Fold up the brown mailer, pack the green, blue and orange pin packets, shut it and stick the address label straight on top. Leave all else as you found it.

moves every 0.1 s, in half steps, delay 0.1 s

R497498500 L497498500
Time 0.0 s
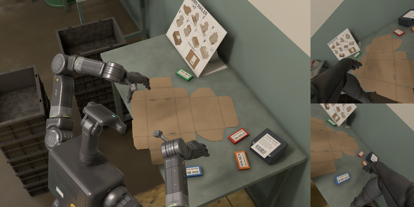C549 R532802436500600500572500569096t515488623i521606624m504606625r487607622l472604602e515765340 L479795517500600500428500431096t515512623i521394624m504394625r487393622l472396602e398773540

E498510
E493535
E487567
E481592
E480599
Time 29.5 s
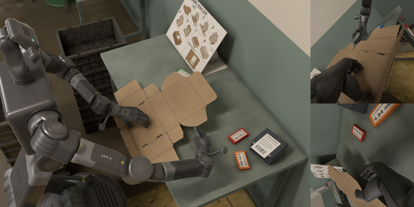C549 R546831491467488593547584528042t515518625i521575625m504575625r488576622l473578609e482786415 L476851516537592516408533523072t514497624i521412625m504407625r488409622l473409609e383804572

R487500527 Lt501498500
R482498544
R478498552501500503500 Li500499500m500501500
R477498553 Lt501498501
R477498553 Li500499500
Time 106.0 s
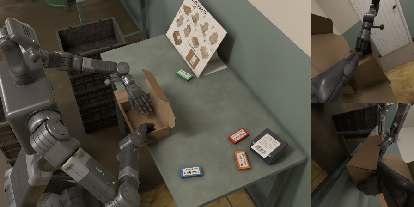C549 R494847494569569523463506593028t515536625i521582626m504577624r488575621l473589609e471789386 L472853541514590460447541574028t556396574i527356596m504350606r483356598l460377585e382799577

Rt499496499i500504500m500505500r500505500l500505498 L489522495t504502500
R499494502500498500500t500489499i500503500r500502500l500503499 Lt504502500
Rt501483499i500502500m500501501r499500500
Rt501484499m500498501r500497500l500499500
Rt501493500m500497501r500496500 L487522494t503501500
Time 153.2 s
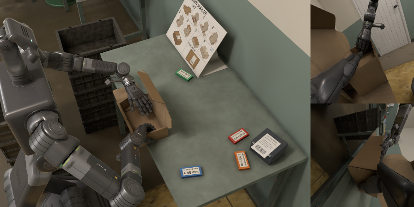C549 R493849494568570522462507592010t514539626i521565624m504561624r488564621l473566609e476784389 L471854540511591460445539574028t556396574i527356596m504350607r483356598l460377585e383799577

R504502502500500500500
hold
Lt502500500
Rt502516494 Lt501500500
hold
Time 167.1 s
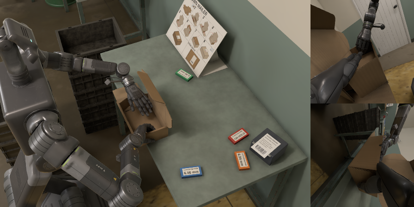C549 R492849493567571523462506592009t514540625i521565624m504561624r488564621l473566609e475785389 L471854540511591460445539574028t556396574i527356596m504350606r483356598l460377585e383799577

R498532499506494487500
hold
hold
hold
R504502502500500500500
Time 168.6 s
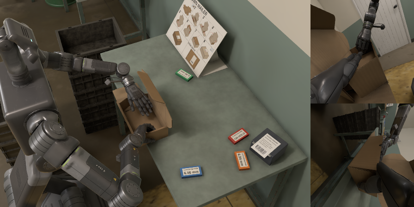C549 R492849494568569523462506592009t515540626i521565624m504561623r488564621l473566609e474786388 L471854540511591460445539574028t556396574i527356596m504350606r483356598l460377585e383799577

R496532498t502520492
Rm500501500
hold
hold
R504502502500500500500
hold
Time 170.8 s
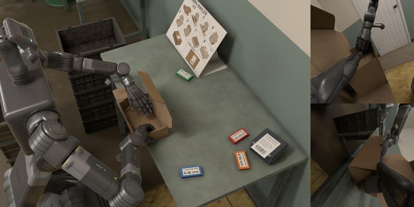C549 R493849493567570522462507592008t515540625i521565624m504562623r488564621l473566609e475785389 L471854540511591460445539574028t556396574i527356596m504350606r483356598l460377585e383799577

Rm500499500
Rt501516494
Rm500497500
hold
R496516505506494492500
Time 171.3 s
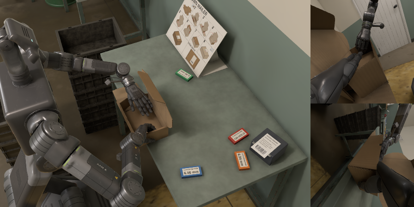C549 R493848493567571521463508593007t516543625i521565624m504563624r488564621l473566609e476784389 L472854540511591460445539574028t556396574i527356596m504350606r483356598l460377585e383799577

R493530501509492486500m500498499
R491534500t501517493m500499500
hold
hold
hold
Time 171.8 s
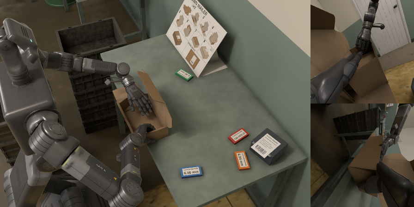C549 R493849494567571523462506592008t515540625i521565624m504561624r488564621l473566609e475785389 L471854540511591460445539574028t556396574i527356596m504350606r483356598l460377585e383799577

hold
R496532498506496487500
R496526498t502516494i500501500m500502500r500501500l500502500
R496514498t500500498i500507501m500509501r500508501l500508501
R496502498t500484500i500515501m500517501r500515501l499516501
R496488498t500473500i500516501r500513501l500514500
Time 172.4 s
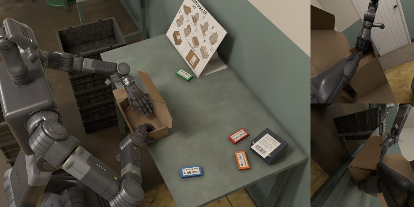C549 R493849493567571522462507592011t515540625i521567624m504564625r488566621l473568610e475785389 L472854540511591460445539574028t556396574i527356596m504350606r483356598l460377585e383799577

R498482499t500473500m500513500r500511500l500511499
Rm500507500r500507500l501506499
hold
Rl500502500
R500484500
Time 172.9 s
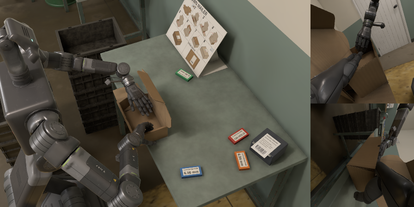C549 R492846493570567525461507592056t515511625i521582625m504582625r488583622l473585609e474785387 L472854540511591460445539574028t556396574i527356596m504350606r483356598l460377585e383799577

R495446497
R492416494
R490408493e522448481
R492430494
R496464498
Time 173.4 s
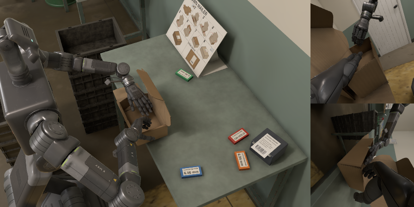C549 R490830492571566526461506592057t515510625i521582625m504583625r488583622l473586609e477776383 L471854540511591459445539573028t556396574i527356596m504350606r483356598l460377585e383799577

R502492501
hold
hold
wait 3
R505502504
hold
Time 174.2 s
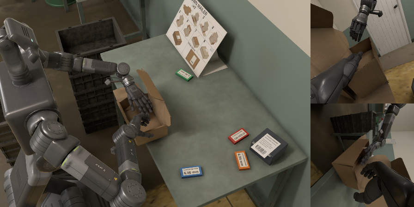C549 R489827491571566526461506592057t515510625i521582625m504583625r488583622l473586609e478776383 L471854540511591459445540573028t556396574i527356596m504350606r483356598l460377585e383799577

hold
hold
R500500520498512523500 L488480503491504505500
R498502537497526545500 L481434509492500498500
R495500548494534557500 L475418526494480493500
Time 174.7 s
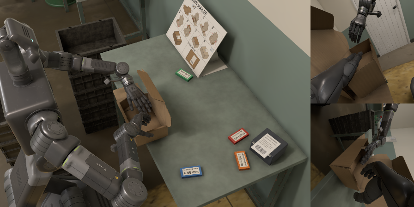C549 R489828494565573522465503594057t515510625i521582625m504583625r488583622l473586609e479776385 L470851541510591459446540574028t556396574i527356596m504350606r483356598l460377585e382799578

R492500545493534558500 L461436537499456493500
R489500543494534557500 L449454543501440494500e374456539
R490500540494532555500 L448458542502438492500e381442537
R493500534497526545500 L458466533503448495500e409440530
R497500525497522536500 L469474525502460496500e439446522
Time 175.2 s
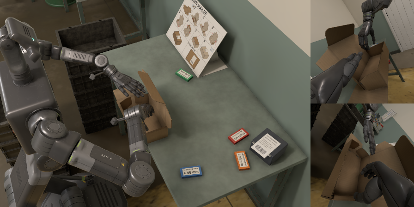C549 R486829505522597502496499600057t515510625i521582625m504583625r488583622l473586609e485776403 L460836552534590471421544543028t556396574i527356596m504350606r483356598l460377585e352786589

R497500521497518530500 L475478521502466496500e455446521
R501504518499514526500 L475480521502468496500e460454515
R501518512499504517500 L475482517502472496500e457480498
R505532504498496508500 L477482511500476496500e453510478
R504540502500490504500 L480484510502476496500e449532463
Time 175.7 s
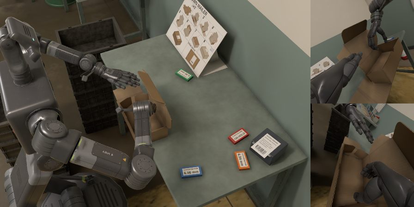C549 R485832509504600499504501600057t515510625i521582625m504583625r488583622l473586609e486777407 L455832558542589481414546523028t556396574i527356596m504350606r483356598l460377585e343778591

R505540503501488503500 L480484515502476496500
R506540501499488502500 L481484518503476497500
R508544502500486500500 L484490515503482499500e467528462
R508550502500484500500
R509556500500482500500
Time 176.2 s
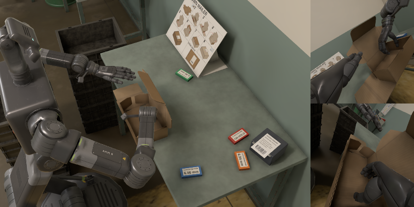C549 R487843510502600499493501600057t515510625i521582625m504583625r488583622l473586609e485780410 L450829562547588490412548508028t556396574i527356596m504350606r483356598l460377585e331786581

R509556500500482500500 L503498499
R506540501502488501500
hold
hold
R500510496498500499500i500503501
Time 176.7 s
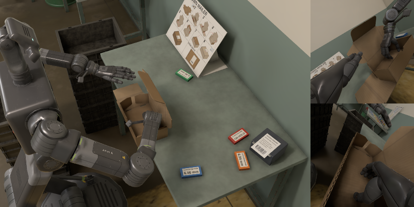C549 R488851511502600500483500599056t515511624i521581625m504582625r488583622l473586609e484783413 L450829562547588491412548508028t556396574i527356596m504350606r483356598l460377585e331786581

Rm500502501
hold
Ri500504500m500502500
Rt500501500m500502500 L503500499
Ri500505500 L504502500
Rm500502500
Rt499500500
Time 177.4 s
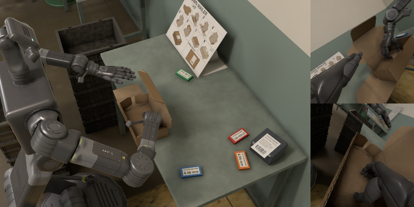C549 R488851511502600500483500599057t515511624i521581625m504583625r488583622l473586609e483783413 L450829562547588491412547508028t556396574i527356596m504350606r483356598l460377585e331786581

Ri500505500
hold
Ri500506500
R502512496
hold
R502514496
Ri500506501m500500501
hold
Ri500507501
R500516496i500507500
Ri500508500m500499500
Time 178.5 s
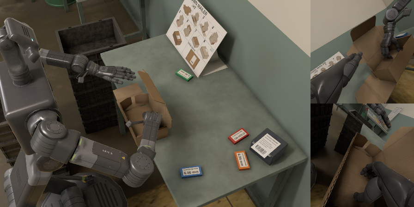C549 R488851511502600501483499599057t515511624i521581626m504584626r488583622l473586609e483783413 L450829561547588491412548508028t556396574i527356596m504350606r483356598l460377585e331786581

hold
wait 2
Lt505503502i499503503
Lt520524515i498512513m500502502r500503503l500501501
Lt519553534i496522520m500519513r502512511l502504505
Ri500506499 Lt494580545i495530522m500535517r504527520l506508510
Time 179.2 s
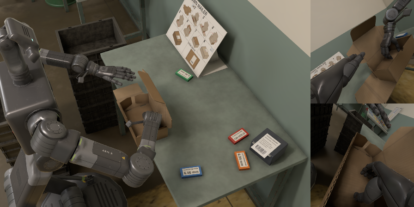C549 R488851511502600501483499599058t515511624i521583626m504583626r488583622l473586609e483783413 L450829562547588491412548508035t568407582i526362604m504352609r483357599l460377585e331786581

Lt449592537m500537514r504528519l510515515
Rm499499499 Lt446568520i498517509m499523506r503523512l509515513
Ri500498500 Lt457539503i499509504m499511502r501514506
Ri500495500 Lt482516497
Ri500497501m500500501 Lt491502499i500502501m500504500r500505501l501502502
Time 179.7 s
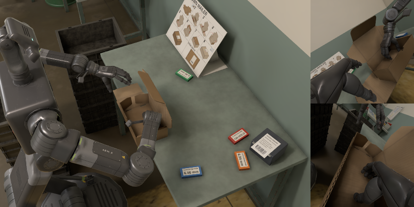C549 R488851511502600500483500599061t515509624i521588625m503582624r488583622l473586609e484783414 L450829562547588491412548508096t521508625i521394624m504392625r487391621l471395602e331786581

Rt500505500i500496501 L513506500501486507500t496493500i500506501m500508500r500508500l501504503
Rt501510500i500493501m501498501 L528514502501466518500t498488501i500512501m500512500r500512500l501508505
R502516492t501512499i500493500m501498500 L538520504500452524500t499488501i500513501m500512500r500512500
Rt501513499i500492500 L540522508499448526500t500492500i500512500m500511500r500512500l501508504
Rt500511499 L540524508499446526500i500510500m500511500r500511500l501509503
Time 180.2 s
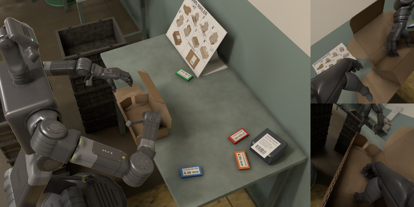C549 R488851511502600501483500599058t515512624i521587625m504582625r488583622l473586609e483783414 L455833563537593500408537486078t515499625i521407626m504406625r487405622l472405607e336803567

Rt500506500 L540524508501446527500i500504500m500505500r500505500l500505502
Rt500502500i500494500m500501500 L544526485496460531500t500499498i500503500m500505500r500504500l500503501
Rt500500501i500495500 L548530454489476537500t500502500m500501500l500502500
Rt500499500m500502500 L544524439491490529500t500496501i500504500m500503500
Rt500498500i500496500 L532510444t500497500i500501500m500501500
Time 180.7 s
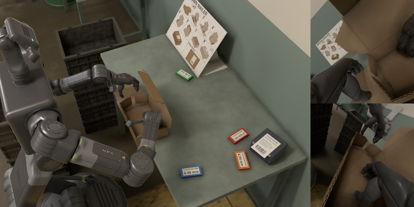C549 R488851511502600500483500599054t515515624i521586625m504581625r488583622l473586609e483783414 L464840558510599504412510454067t515496625i521415626m504414626r487414622l473412609e361819547

L521500455500500504500
L518498457
Rt499498500 L519498460i500501500m500501500e520500494
Ri500497500 L518500462t500495500i500503500m500502500e518498499
L513500471t501491500i500505500m500503500e512500499
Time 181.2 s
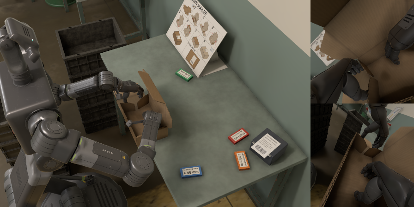C549 R488851512502600501483500599055t515514624i521585625m504582625r488583622l473586609e483783414 L469841547506600504412507454061t515492624i521416626m504415626r487414622l473413609e371821541

Ri500498500 L508500484t501492500i500503500
Rt500498501 L496498509t501496500i501500500m500500499
L485498537t500501500
L475500559t500503500i500497500
L472500566t500503500i500499500m500501501r500504500l500502500
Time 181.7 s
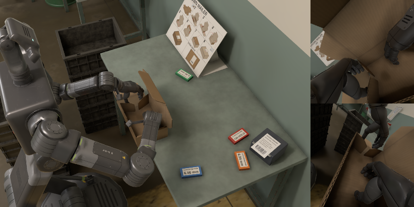C549 R488851511502600500483500599054t515515624i521586625m504582625r488583622l473586609e483783414 L469841549506600504412507454052t515485625i521419626m504417625r487414622l473413609e371821542

L461494559503512488500t500505500i500497500m500498501r500501500l500501500
L453484544507526475500
L465486523507522479500m500498500r500498500l500499500
Rt499497500 Lt500502500
hold
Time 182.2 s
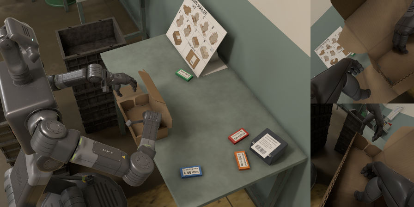C549 R488851512502600500483500599054t515514624i521585625m504582625r488583622l473586609e484783414 L460839560518598506408519466059t515490625i521416626m504415626r487415622l473413609e354816553

hold
L497498501502504496500
L488494508502512490500
L465486519507524479500
L450480527510534469500
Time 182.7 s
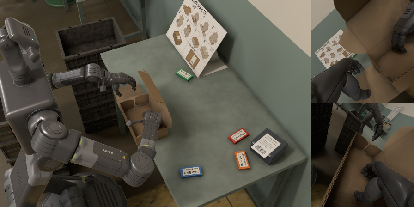C549 R488851512502600500483500599055t515514624i521585625m505582625r488583622l473586609e484783414 L459838561523597506407524471060t515491625i521416626m504415626r487415622l473413609e350815554

L459484521506528477500
hold
L500500500501502498500
R502518492
L503500497
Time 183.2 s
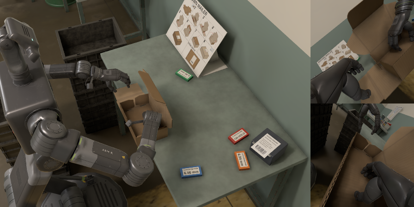C549 R488851512502600500483500599055t515514624i521585625m504582625r488583622l473586609e483783414 L453835565537593506408537486060t515491625i521416626m504415626r487415622l473413609e335805563

hold
L495508497500508491500t500505500i500495500m500496500r500495500l500496500e480492495
R500516491 L483526494500522471500
L467538496501530456500
L452538504500526452500l500499500
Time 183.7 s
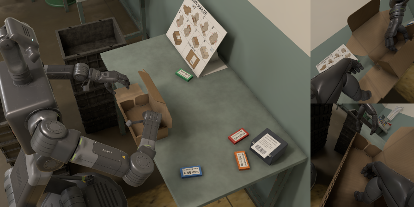C549 R488851512502600500483500599055t515514624i521585625m504582625r488583622l473586609e483783414 L450839563552585501415552498069t515495625i521411626m504412626r487410622l472409609e328799566

R500518491 L444536511499522451500
L450548517496520452500
L464562521496518452500
L493550519498512466500
L526520516498506486500
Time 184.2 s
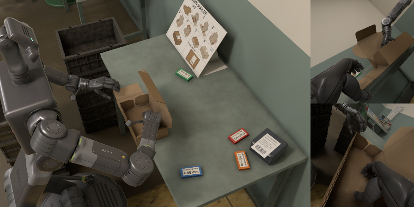C549 R488851512502600500483500599055t515514624i521585625m504582625r488583622l473586609e483783414 L440850567579560490441580508069t515496625i521411626m504411626r487410622l472409608e327793572

L549498518
L551494519
L536472512501502503500
L518442504501504503500
L510416492502508505500
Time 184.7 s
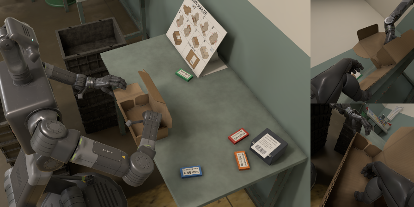C549 R488851512502600500483500599055t515514624i521585625m504582625r488583622l473586609e483783414 L449847571581558487443582509070t515496624i521411626m504411626r487410622l472409608e336797574

R500516491 L515402478501510507500
L522396462501512507500t500499500
L527404446501512507500t500498500
R500518491 L535416430503512508500
L540430419503514508500t500497500
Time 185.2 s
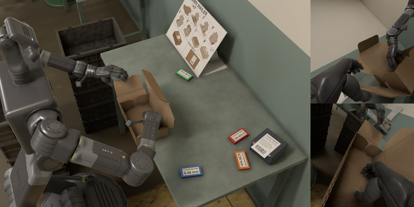C549 R488851512502600500483500599055t515514624i521585625m504582625r488583622l473586609e483783414 L453824562576563481439578515071t515497624i521411626m504411626r487410622l472409608e332785582

L542448409503514508500
L545462404501512507500
L535478426501508507500t501497500
L519492465
L486512526501492503500
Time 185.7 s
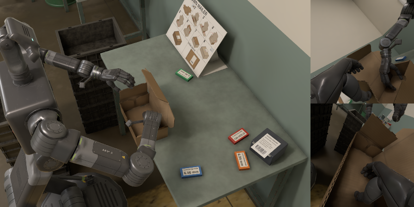C549 R488851512502600500483500599055t515514624i521585625m504582625r488583622l473586609e483783414 L462814542569568476436573523069t514495624i521411626m504411626r487410622l472409608e341788584

L458528577501482503500
R500516491 L437532583503472503500
L434526562506466505500t501500501
L431522543508460506500
L437520546511458505500t501501500
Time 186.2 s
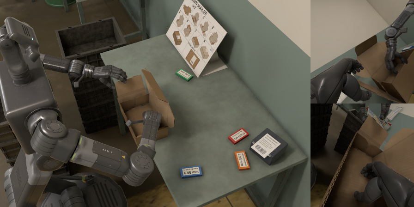C549 R488851512502600500483500599055t515513624i521584625m504582625r488583622l473586609e483783414 L450820557570571492430571511068t515494625i521411626m504411626r487410622l472409608e327788576

L449524562511458505500t500501500
L458526575508458506500
L465528581507460508500
R502518492 L472540564508462506500t500501500
L488564532508466506500
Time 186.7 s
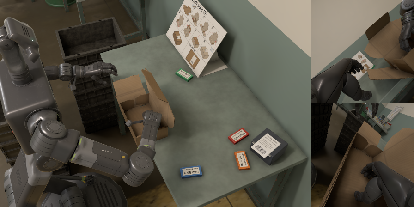C549 R488851512502600500483500599055t515514624i521585625m504582625r488583622l473586609e483783414 L437826575565573521427567491069t515495625i521411626m504411626r487410622l472409608e313797551

L499568502506476505500
L506540492503488503500
hold
hold
hold
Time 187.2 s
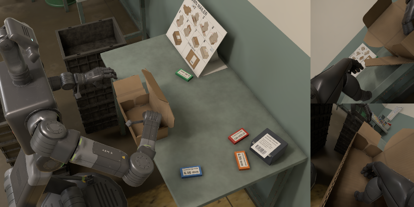C549 R488851512502600500483500599055t515514624i521585625m504582625r488583622l473586609e483783414 L436837577559574532427566482069t515496625i521411626m504411626r487410622l472409608e317807533

hold
hold
Le497496512
Le494494517
Le495492520
Le496492518
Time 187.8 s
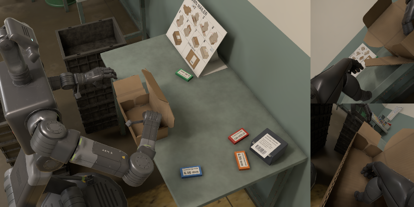C549 R488851512502600500483500599055t515514624i521585625m504582625r488583622l473586609e483783414 L436837577559574532427566482069t515496625i521411626m504411626r487410622l472409608e317806535

Le495492520
L503502499e495492520
Le496490522
Le495488524
Le495486529
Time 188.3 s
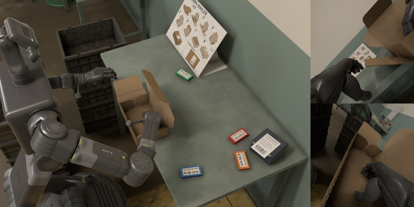C549 R488851512502600500483500599055t515514624i521585625m504582625r488583622l473586609e483783414 L436837577559574532427566482069t515496625i521411626m504411626r487410622l472409608e316804540

Le495484535
L503500499499500502500e496480542
L503502499497502503500e498470561
L503516503486510511500e506440611
L501532507474520523500
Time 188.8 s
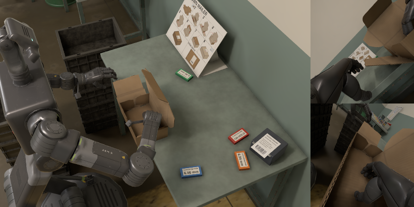C549 R488851512502600500483500599055t515514624i521585625m504582625r488583622l473586609e483783414 L436837577559575531426565482069t515496625i521411626m504411626r487410622l472409608e314799550

L504538502468524527500
L512528479466520522500
L520508456474514503500
L525482446494502480500
L523466445507492466500e470592374
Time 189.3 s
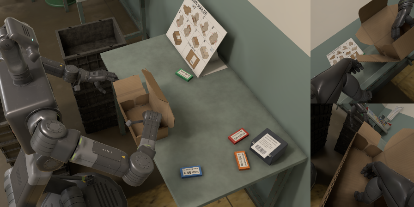C549 R488851512502600500483500599055t515513624i521584625m505582625r488583622l473586609e483783414 L437844573550587503415550481069t515496625i521411626m504411626r487410622l472409608e322784575

R501516489 L519458454514486474500e481566399
R500516491 L522456457516478485500
L531462442519458493500
L541468426521440497500e558592386
R502518492 L546476411522426501500e597606362
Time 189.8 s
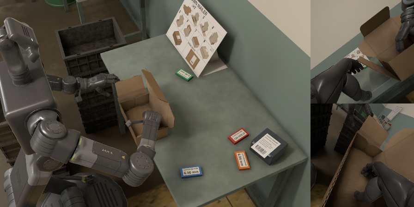C549 R488851512502600500483500599055t515514624i521585625m504582625r488583622l473586609e483783414 L443834561563575522430567475069t515496625i521411626m504411626r487410622l472409608e319802552

L547488407522418506500e636598363
L547500414517418510500e663576377
L546502433514426513500e669548407
L540502461508450515500e635524457
L535502486504484515500e578508503
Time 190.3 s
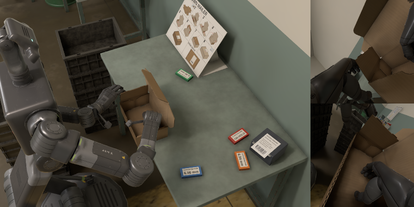C549 R488851512502600500483500599055t515514624i521585625m505582625r488583622l473586609e483783414 L452832542528569566454570446069t515496625i521411626m504411626r487410622l472409608e352823521

L525504498505530513500e500498557
L516506494508574510500e439484617
L507512485510596516500r500502500l500501500e414468643
R499516493 L508518484509594528500t501495500i500502500m500502500r500506500l500505501
L509520485511580538500t500492500i500504500r501500500l500502500
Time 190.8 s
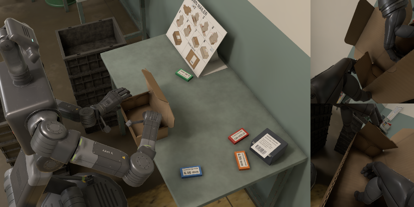C549 R488851512502600500483500599055t515514624i521585625m504582625r488583622l473586609e483783414 L458832538541568560433567470071t515497625i520410625m504411626r487410622l472409609e352821539

L511520485514568546500t500492500i501505500r500498500l500498500
R502518492 L505522494518560550500t500494500i501505500m500502499r500504500l500503500e534448613
L498522504519558553500t501497500m500502500r500507500l500506500e548438615
L492522516519554555500t500499500e552428610
L493518525516550551500i501503500m500503500r500504500l500503500
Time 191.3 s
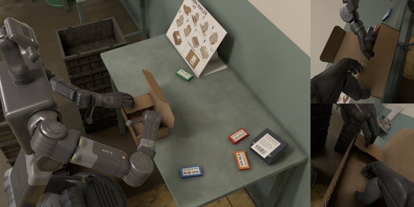C549 R488851512502600500483500599055t515514624i521585625m505582625r488583622l473586609e483783414 L459838535541581543410530531061t516490625i520413625m504415625r488417622l473416609e357804573

L509512528510538544500r500503500l500502500
L534506527506518536500r500503500
L548500520500506520500t500504500i500499500m500497500r500493500l500493500
L542496509495502502500t500506500i500495501m500493501r500490500l500490499
R500518491 L528494502493500492500i500494500m500493501
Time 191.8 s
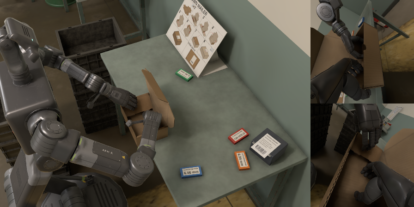C549 R488851512502600500483500599055t515514624i521585625m505582625r488583622l473586609e483783414 L462840540526588540415502552061t515491625i521415625m504416625r488420622l472417609e369796582

Lt501503500i500496500
R500516491 Lm500500499l500499500
L504500500500500500500
Lm500501500
Lt501499500
